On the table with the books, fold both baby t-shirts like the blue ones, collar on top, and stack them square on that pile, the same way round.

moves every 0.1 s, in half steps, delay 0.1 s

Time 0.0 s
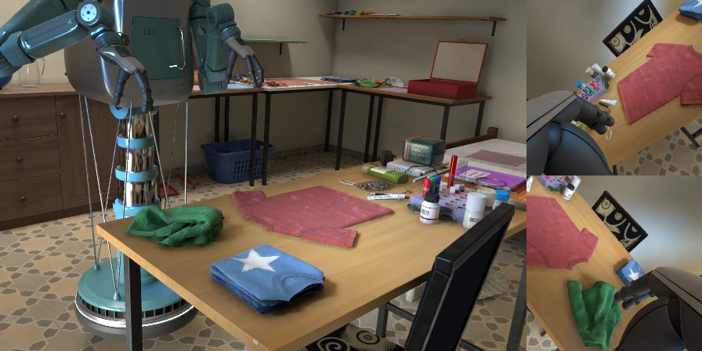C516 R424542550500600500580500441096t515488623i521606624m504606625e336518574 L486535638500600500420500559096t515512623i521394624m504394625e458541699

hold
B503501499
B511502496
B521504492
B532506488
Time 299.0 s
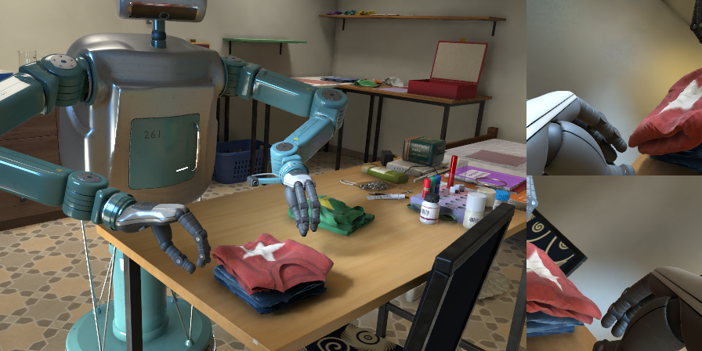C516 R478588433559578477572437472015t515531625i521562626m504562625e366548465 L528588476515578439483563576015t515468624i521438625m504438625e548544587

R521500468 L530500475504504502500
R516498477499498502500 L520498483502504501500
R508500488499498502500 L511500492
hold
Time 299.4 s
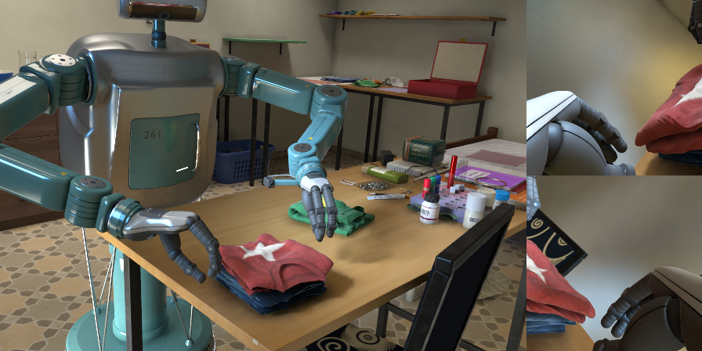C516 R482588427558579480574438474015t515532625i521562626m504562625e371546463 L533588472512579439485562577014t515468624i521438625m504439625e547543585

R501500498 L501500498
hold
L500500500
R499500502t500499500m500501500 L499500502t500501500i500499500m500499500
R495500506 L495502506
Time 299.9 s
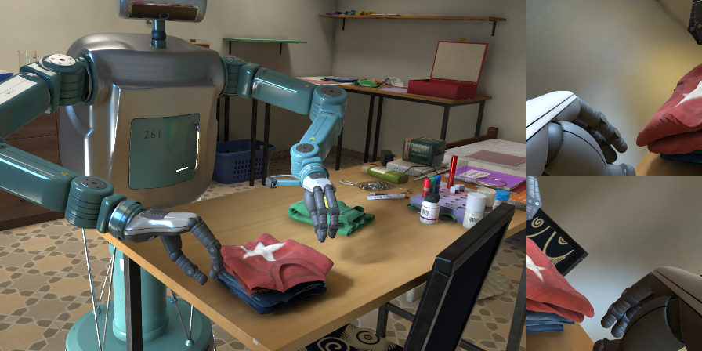C516 R482588427558579480575439474014t515532625i521562626m504562625e371546463 L534588471512579439485562577014t515468624i521438625m504439625e547543585

R489500513501502498500t500497500i500503500m500503500 L487502512498498499500t500503500i500497500m500497500
R484500523499506497500 L479500519498496499500
R478502531497506496500 L471500526496494498500t500503500i500497500m500497500
R473502540498508495500t500496500i500504500m500504500e463510515 L464500531496492498500t500504500i500496500m500496500e501510512
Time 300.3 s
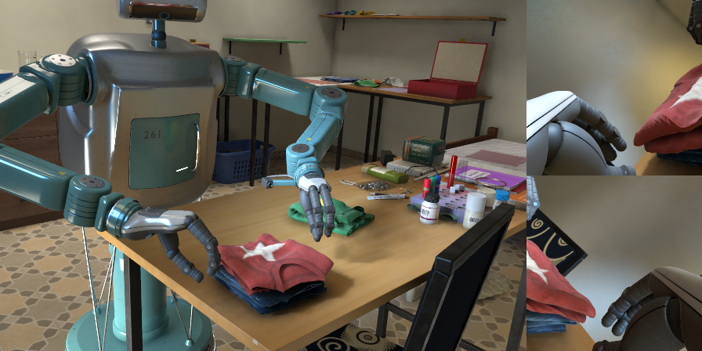C516 R480588430558578478573438473020t515530625i521564626m504564625e366548465 L530588474513578439483563576019t515471624i521436625m504436625e548545587

R469502545498508495500t500497500i500502500m500502500e461508516 L460502536494490499500t500503500i500497500e500514509
R470500547498508495500t500494500i500506500m500506500 L457500537494490499500t500505500i500495500m500494500
R471502548498510495500t500498500i500502500m500502500 L457502537495490497500t500502500i500498500m500497500
R475500546498510495500t500493500i500507500m500506500 L459500533495490497500t500506500i500494500m500494500
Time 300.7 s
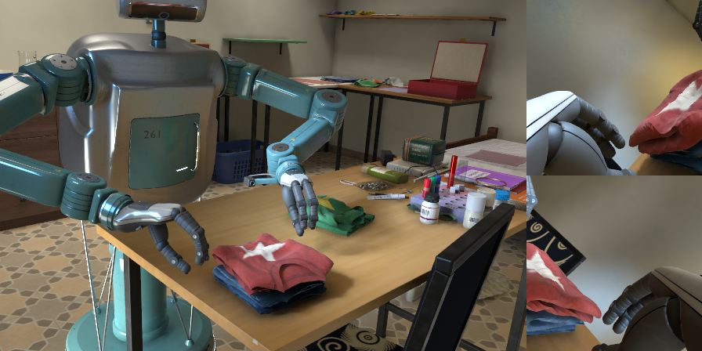C516 R474589439560576474569435469029t515525625i521569626m504569625e358550468 L522588482518575437479566572029t515475624i521431625m504431625e547549589

R477500542498510495500t500498500i500502500m500501500 L462500528494490499500t500503500i500498500m500498500
R485500535498510495500t500493500i500506500m500506500 L468502520496490500500t500507500i500493500m500494500e489518490
R493502528498510495500t500498500i500501500m500502500 L472502511496492498500t500502500i500498500m500498500e488514483
R500502522497508496500t500493500i500506500m500507500 L477502502495492497500t500506500i500494500m500494500
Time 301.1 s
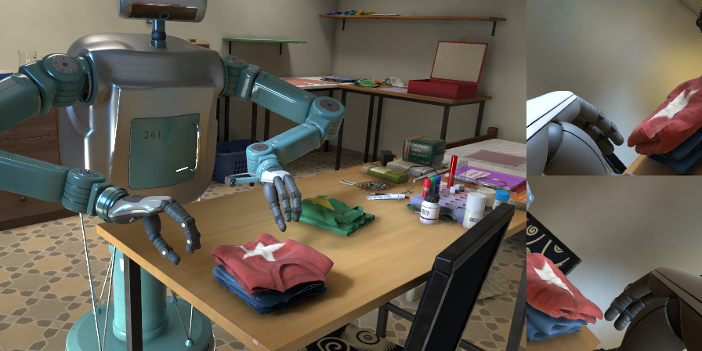C516 R470588447561573468564431465038t515520625i521574626m504573625e355552471 L515588487524573435474569568039t515480624i521426625m504426625e545553587

R508504520498508495500t500499500i500501500m500502500 L479504496494492499500t500502500i500498500m500498500
R513506522499508493500t500494500i500506500m500506500 L478506491495492502500t500507500i500494500m500494500
R517508524501506494500t500498500i500502500m500501500 L473506487495492502500t500502500i500498500m500498500
R521508526501506494500t500493500i500507500m500506500 L472508484493494501500t501506500i500494500m500494500
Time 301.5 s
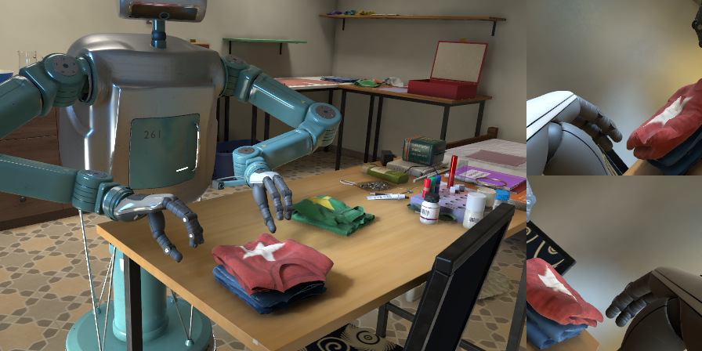C516 R471589452562570464559428462048t515516625i521578626m504578625e357556471 L510589486527570434471571564049t515485624i521421625m504421625e541558583

R522508527502506492500t501498500i500502500m500501500 L471508481492494503500t501502500i500498500m500498500e474520471
R524510528502504492500t501494500i500506500m500506500 L471510481494496504500t500506500i500495500m500495500e474518471
R523510525503504495500t500498500i500502500m500502500 L471510481494496504500t500502500i500498500m500498500e473518473
R520510523503502495500t500495500i500505500m500505500 L477510484495496502500t500505500i500496500m500496500
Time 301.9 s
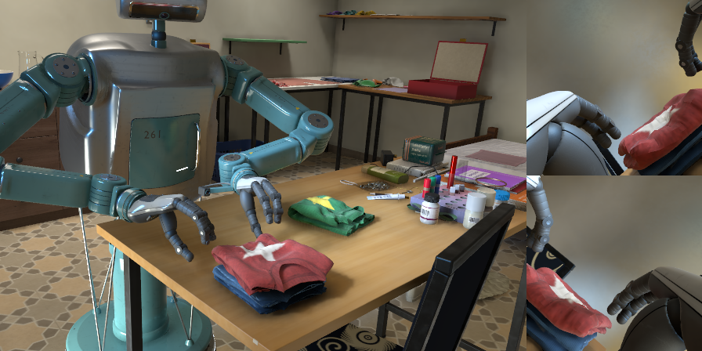C516 R476591457564567462553426459057t515511625i521583626m504583625e363563472 L504591482529567432467574559058t515490624i521417625m504416625e535562577

R517508520501502494500t500497500i500502500 L479508487495498502500t500503500i500498500
R513506515t500497500i500503500m500503500 L483506489t500503500i500497500m500497500
R511504510m500502500 L491506491497500501500
R511502501e511500496 L498502490
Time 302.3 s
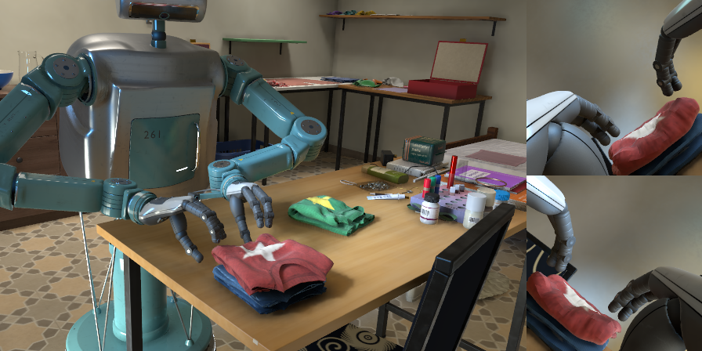C516 R480592461565565462550425458064t515507625i521586626m504586625e366567473 L500593479529565430465575556064t515493624i521413626m504413625e532565574

R510502494e512498495 L504502488
R513502487e513500496 L511500483
R517502484e515502496 L517500479
R521500479e518500496 L521500475
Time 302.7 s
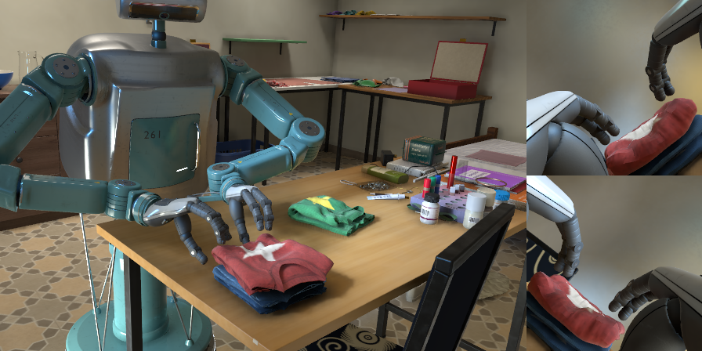C516 R482593460565565462551425458066t515507625i521587626m504587625e369567472 L502593476529565430465576555065t515493624i521413626m504413625e531564573

R522500478 L522502473
R520502479 L521502475
R517500479 L518500478
R513500484 L513500482
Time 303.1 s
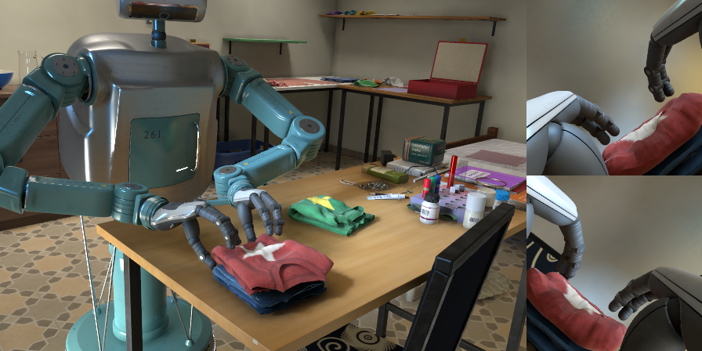C516 R486593455565565462551425458066t515507625i521587626m504587625e372567471 L506593471529565430465576556065t515493624i521413626m504413625e531563572

R509500491 L508500488
L504500496
R501500498
hold
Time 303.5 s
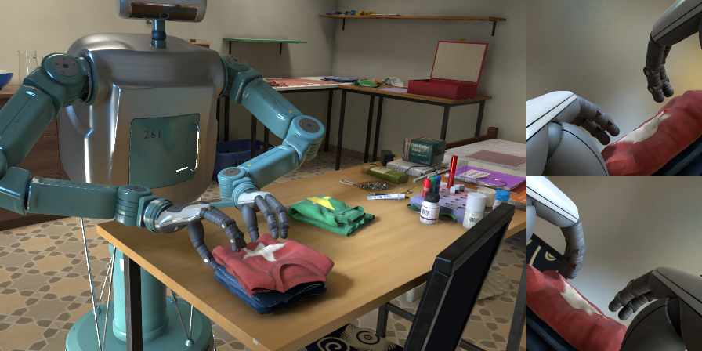C516 R488593454565565462551425458066t515507625i521587626m504587625e373567471 L508593469529565430465576556066t515493624i521413625m504413625e531563571

Rt500501500i500499500m500499500 Lt500499500
Rt500503500 Li500501500m500501500
Rt500501500m500497500 Lt500497500i500503500m500503500
R500498500t500503500i500499500m500498500 L500498500t500496500i500502500m500501500
Rt501513499i499492499m500495499 Lt501488500i500507500m500504500
Rt500499500i500501500m500499500 Lt500497500i500502500m500501500
Rt500508499i500494499m500495499 Lt500492499i500506499m500505499
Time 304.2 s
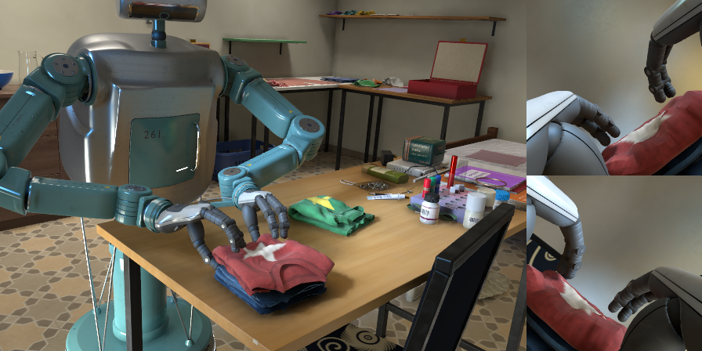C516 R488593453565565462551425458054t516514624i521582625m504583625e373567471 L508593469529565430465576556055t516486625i521418626m504416625e531563571

Rt499495500i500502500m500501500 Lt500505500i500498500m501500500
Rt500501500i500497500m500498500 Lt500501500i500501500m500503500
hold
R500498500t500503500i500496500m500497500 L500498500t500496500i500504500m500503500
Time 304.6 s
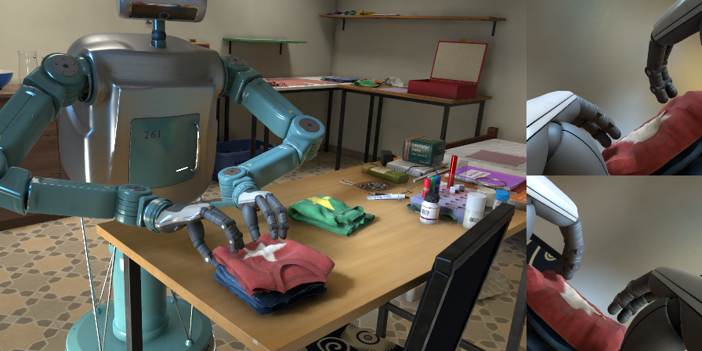C516 R488593453565565462551425458053t515513625i521581625m504581625e373567471 L508593469529565430465576556053t515487624i521419625m504419625e531563571

Rt500504500i500495500m500495500 Lt500499500i500501500m500501500e500492496
R500496500i500497500m500499500 L500496500t500492500i500505500m500503500
Rt501514498i500491499m500496500 Lt500498500i500503500
R500498500t500504500i500496500m500496500 L500498500t500496500i500505500m500505500
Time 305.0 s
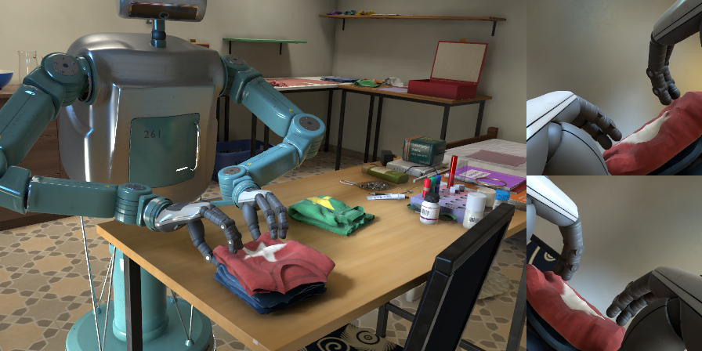C516 R488592453565565462551425458043t515519624i521576625m504578625e373567471 L508592469529565430465576556045t515482624i521423625m504422625e531562571

Rt500503500i500497500 Lt500496500i500505500m500505500
R500498500t499500500i500498500m500496500 Li500505500m500505500
Rt500499500i500499500m500499500 Lt500496500i500504500m500505500
Rt500506499i500495499m500498500 Lt500495499i500503499m500502499
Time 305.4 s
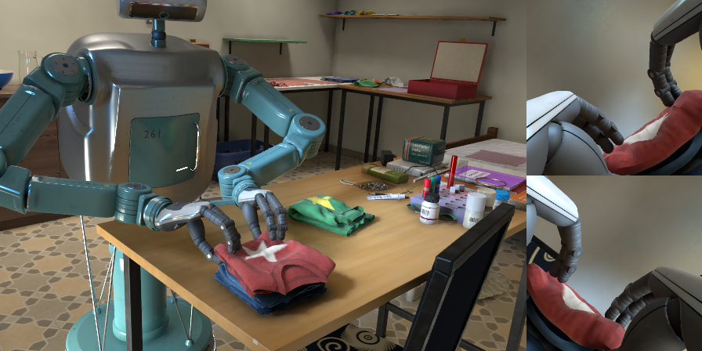C516 R488592453565565462551425458035t515522624i521572625m504573625e373566471 L508592469529565430465576556036t516479625i521429625m504427625e531562571

Rt500501500i500499500m500498500 Lt500488498i500508499m500504499
Rt500505500i500497500 Lt500498500i500501500m500501500
Rt501511498i500493499m500496499 Lt500495499i500504500m500503500
Rt500499500i500501500m500500501 Lt500504501i500497501m500501501
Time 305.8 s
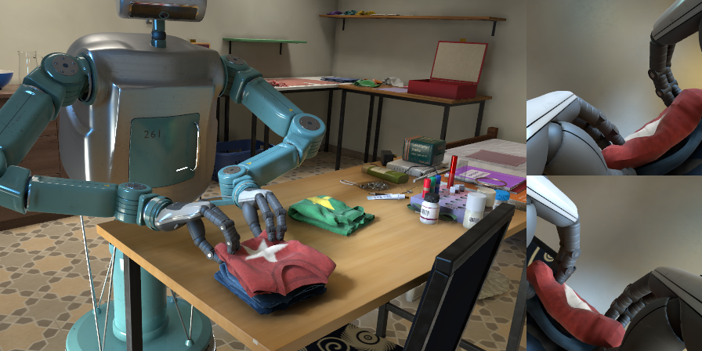C516 R488592453565565462551425458030t515525624i521569625m504571625e373566471 L508592469529565430465576556026t515473624i521433625m504430625e531562571

Rt500502500i500499500m500498500 L500498500
R500498500t500503500i500498500m500497500
Rt500504500i500497500m500497500 Li500499500
Rt500502500
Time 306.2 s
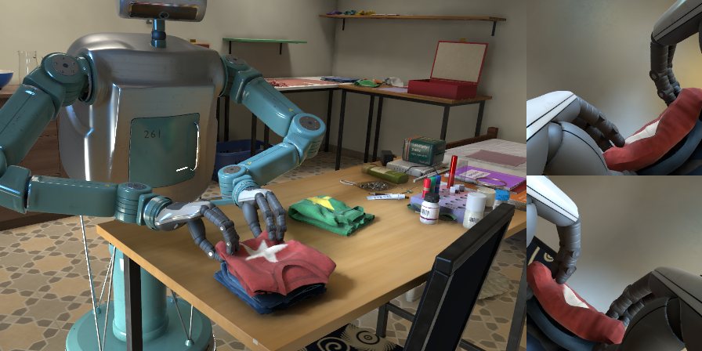C516 R488592453565565462551425458021t516531623i521565625m504568625e373566471 L508592469529565430465576556029t515476624i521431626m504431626e531562571

Ri500499500m500499500
Rt500499500
Ri500500501 Lt500501500i500499500m500499500
R500502500t500497500i500502500m500501500
Rt500495500i500504500m500502500 L500502500
Rt500494501i500505500m500503500
hold
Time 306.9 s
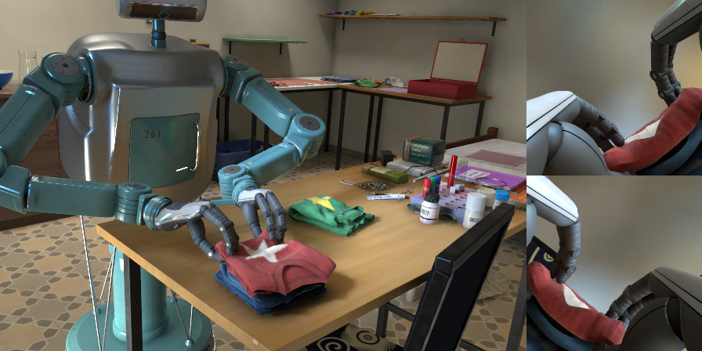C516 R488592453565565462551425458028t515526624i521568625m504569625e373566471 L508592469529565430465576556031t515477624i521430626m504430626e531562571

hold
Rt500497500i500503500m500503500 Lt500502500i500498500m500497500
R499502502
L497502501t500502500i500498500
R499502502t500496500i500504500m500504500 L497504501t500504500i500496500m500496500
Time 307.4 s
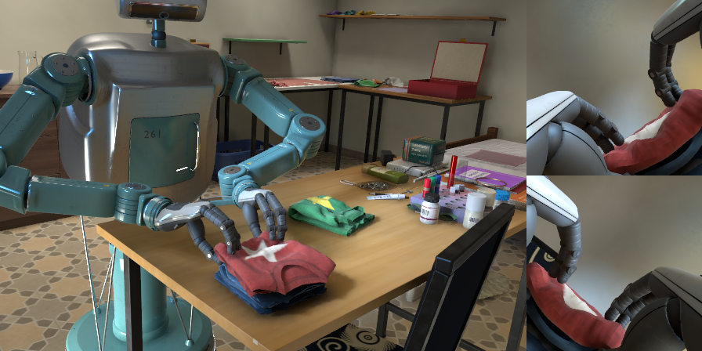C516 R488592454565565462551425458035t515522624i521572625m504572625e373567471 L508592469529565430465576556035t515478624i521428626m504428626e531562571

R499504502m500503500 L498504504t500502500i500497500m500498500
R498504504t500494500i500505500m500505500 L498504504t500505500i500495500m500495500
R496504503t500497500i500502500m500502500 Lt500502500i500498500m500498500
R496502503t500495500i500505500m500505500 L496502503t500505500i500495500m500495500
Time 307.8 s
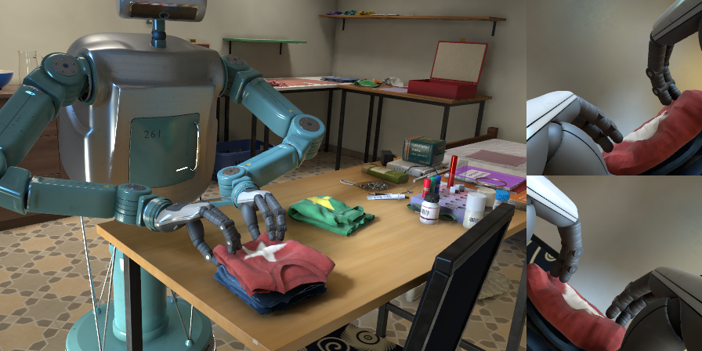C516 R488593454565565462551425458045t515517624i521577625m504577625e373567471 L507593470529565430465576556044t515483624i521423626m504423626e531563571

R496502503t500498500i500503500m500502500 L496500503t500502500i500498500m500498500
R495500506t500496500i500504500m500504500 L496500504t500505500i500496500m500496500
R494500508 L494500508t500502500i500498500m500498500
R493498510t500496500i500503500m500503500 L493500510t500504500i500496500m500496500
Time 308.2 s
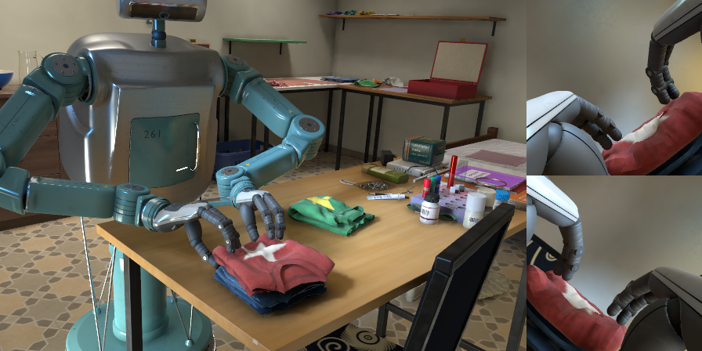C516 R486593455565565462551425458053t515513624i521581625m504581625e372567472 L506593471529565430465576556052t515487625i521420626m504419626e531563572

R493498510m500502500 L492500512i500498500m500498500
R490500511t500497500i500503500m500502500 L490500511t500503500i500497500m500497500
R490500511m500502500 L490500511
R492500507 L494500508
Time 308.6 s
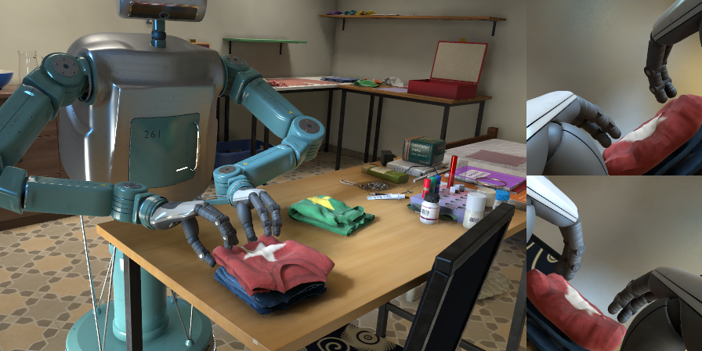C516 R485593457565565462551425458058t515510624i521583625m504583625e371567472 L504593473529565430465576556057t515489625i521417626m504417626e531564572

R496500504 L496500504t501501500
hold
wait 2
R503500499 L501498498
R504498497t500501500i500499500 L504498497t500499500m500501500
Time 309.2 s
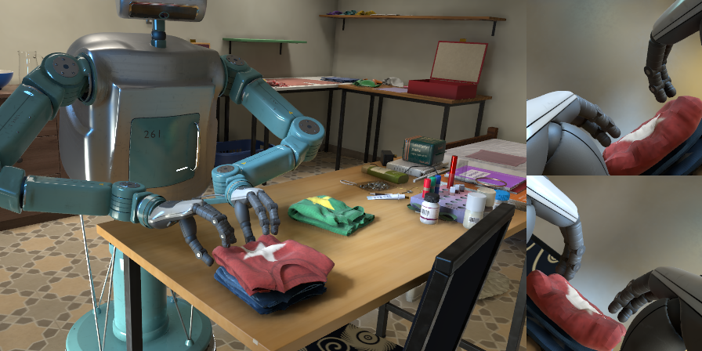C516 R484593458565565462551425458060t515509624i521584625m504584625e370567472 L504593474529565430465576556059t515490625i521416626m504416626e531564573

R504496496m500499500 L504496496i500501500
R505496494m500500501 L505496494i500502500m500502500
R505496494t500505500i500497500m500499500e507494495 L505496494t500496500
R505496494t500502500m500498500e505494494 L504498496t500498500m500502500
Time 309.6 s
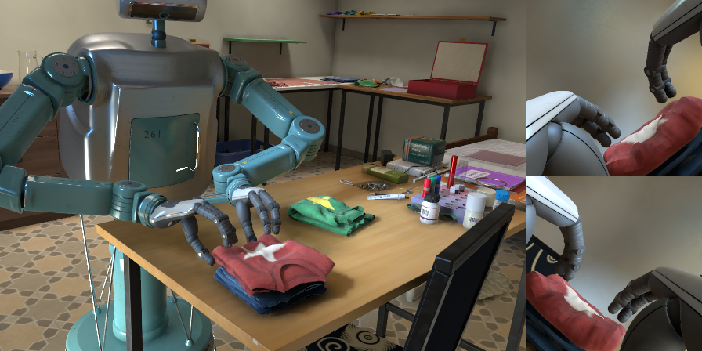C516 R485592457565565462551425458058t515510624i521583625m504584626e371567472 L505592472529565430465576556057t515490625i521417626m504417626e531564572

Rt500503500e504496496 L504498497t500497500i500502500
R502498496t501509499i500494499m500496499 Lt500491499i500507499m500504499e503492495
R501498498t500503500i500497500m500496500 L501496498t500497500i500504500m500504500
R501498498t500507500i500495500m500497500 Lt500492499i500505499m500504499
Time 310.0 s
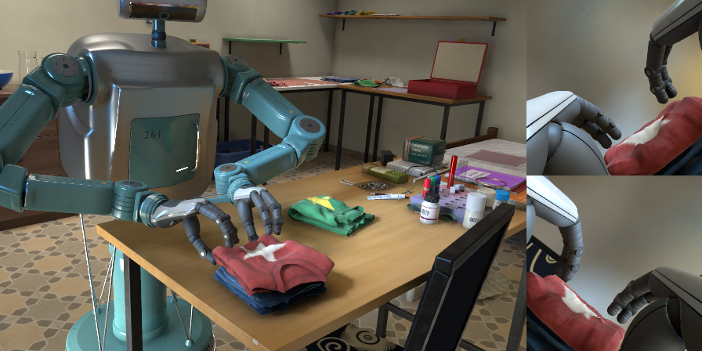C516 R486592456565565462551425458048t515517624i521578625m504580625e371566471 L505592472529565430465576556047t516483624i521422625m504420625e532562572

Rt500498501i500500501 Lt499502500i500499500m500501500
Rt500498500 Li500499500
Rt500499500i500499500m500498500 L500500500t500501500i500501500m500502500
Rt500503499m500499500 Lt500497500i500502500m500501500
R500498500t500509499i500495499m500498500 L500498500t501490499i500506500m500502500
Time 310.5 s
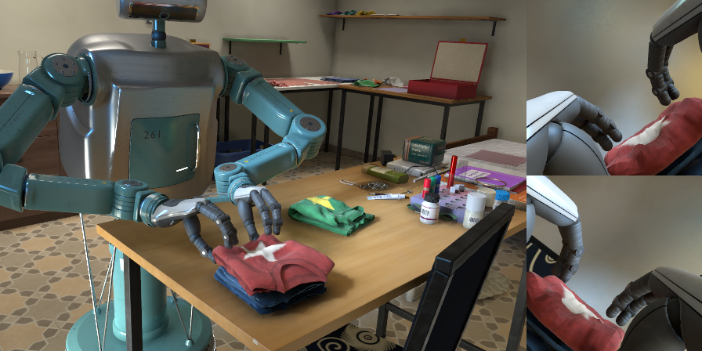C516 R486591456565565462551425458044t515518624i521576625m504577625e371566471 L505591472529565430465576556043t515482624i521424625m504423625e532562572

Rt500501500i500499500m500500501 Lt500499500i500501500
Rt500504500i500497500m500498500 Lt500494500i500504500m500503500
Rt500499500m500498500 Lt499501500i500501500
R501500498i500499500m500499499 Lm500501500
Rt500506499i500496499m500497499 L501500498t500495499i500504499m500502499
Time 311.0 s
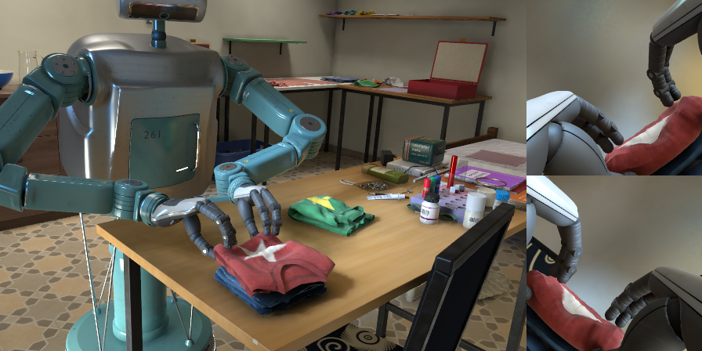C516 R486591456565565462551425458037t515522624i521572625m504575625e371566471 L505591472529565430465576556035t515477624i521428625m504426625e532562572

R503500499t500502500i500498500m500495500 Lt500499500i500502500m500504500
R504500497t500503501i500497501m500496501 L502500496t501495500i500503500m500502500
Rt500501501i500497501m500496501 L504500497t500502501i500499501m500500501
R502498496t500503500i500496500m500495500 L504500497t500498501i500503501m500504501
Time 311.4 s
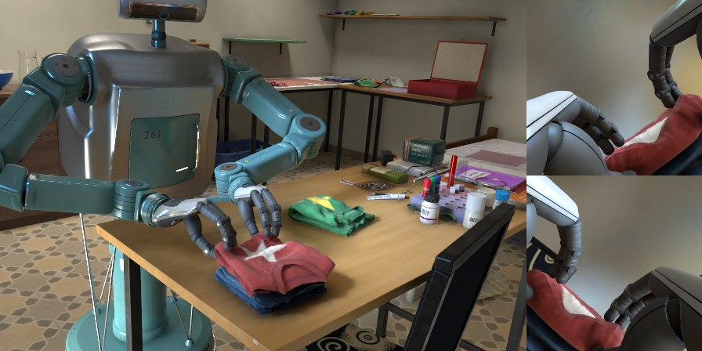C516 R486591456565565462551425458030t515525624i521569626m504571626e372566471 L506591471529565430465576556029t515474624i521431625m504429625e532562571

R504498497t500504500i500496500m500494500 L504500497t500498500i500504500m500504500
R504500497t500506499i500495499m500498499 Lm500505500
Rt501513497i500491498m500497499 L501500498t500494499i500504499m500502499
R501500498t501516495i500489497m500495498 Lt500490498i500506499m500503499
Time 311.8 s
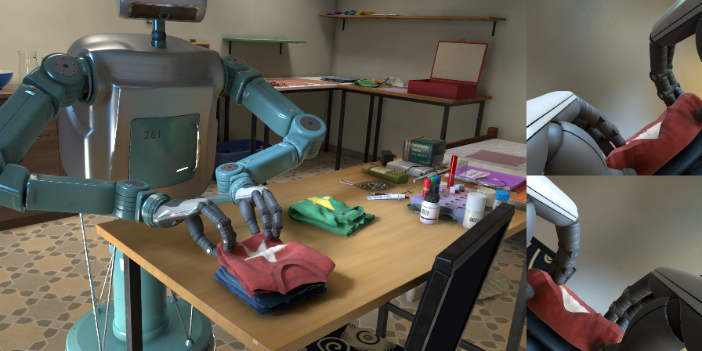C516 R487591455565565462551425458018t516532624i521562625m504566625e372566471 L506591471529565430465576556023t516472624i521435625m504433625e532562571

Rt501510497i500493498m500496499 Lt500501500i500500501m500501500
Rt500503499i500497499 Lt500498500i500502500m500503500
Rt500500501i500499500 Lt500494498i500505498m500504499
Rt499498501i500500501m500501501 L501500498t501491498i500507498m500505499
Rt499498501i500501501 Lt500504501i500497501m500499501
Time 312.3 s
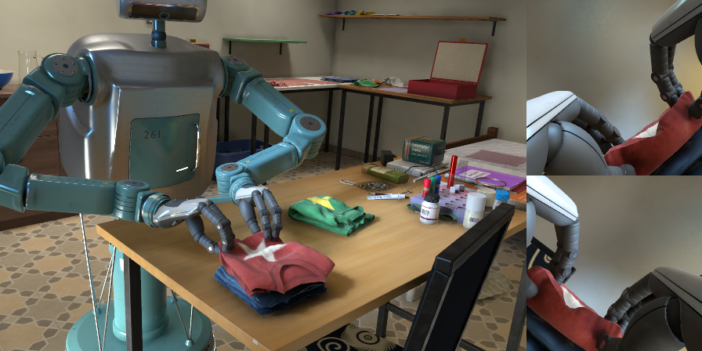C516 R487591455565565462551425458009t516537622i521559624m504562624e372566471 L506591471529565430465576556011t516465623i521440624m504437624e532562571

Rt499498501m500500501
Rt500498501 Lt499509503
Lt499504501m500499500
Rt500499500 Lt500501500
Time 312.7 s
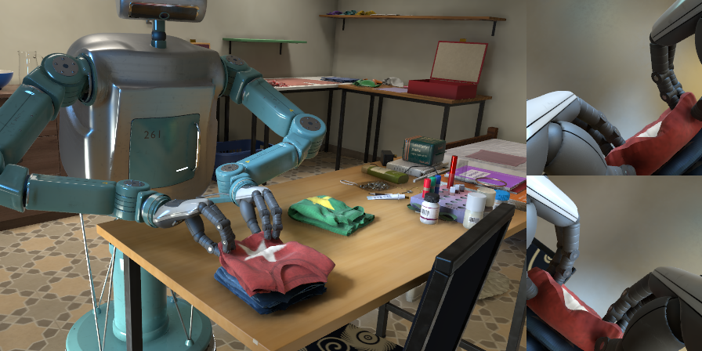C516 R487591455565565462551425458012t515534624i521559625m504563625e372566471 L506591471529565430465576556021t515472625i521436625m504436625e532562571

Rt500499500
Lt500498500i500501500m500501500
Rt500498500i500502500
Rt500500501i500501500 Lt500499500
Rt500504499i500498499m500499499 Lt500494498i500505499m500502499
Rt501509498i500494499m500497499 Lt500497500i500503500m500502500
Rt501511497i499493498m500496499 Lt500496499i500503499
Rt501507498 Lt501491497i500505498m500503499
